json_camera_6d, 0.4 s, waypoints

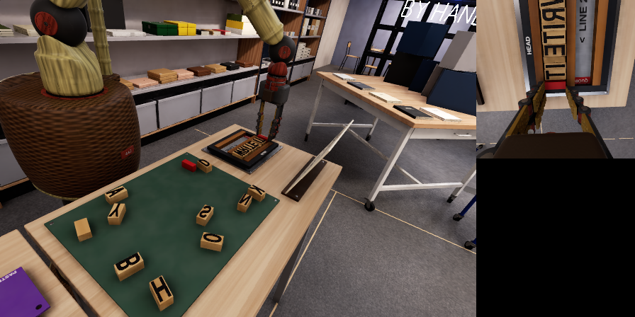R 101 -97 869, -12 84 53, -82 -39 43, 41. Base. Camera 411, 12 -84 -53
{"arm": {"position": [0.101, -0.097, 0.869], "rotation": [-0.565, 0.386, -0.729, -0.817, -0.385, 0.429], "gripper": 0.041}, "base": [0.000, 0.000, 0.000]}

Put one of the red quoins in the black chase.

{"arm": {"position": [0.102, -0.095, 0.870], "rotation": [-0.565, 0.385, -0.730, -0.817, -0.385, 0.429], "gripper": 0.056}, "base": [0.000, 0.000, 0.000]}
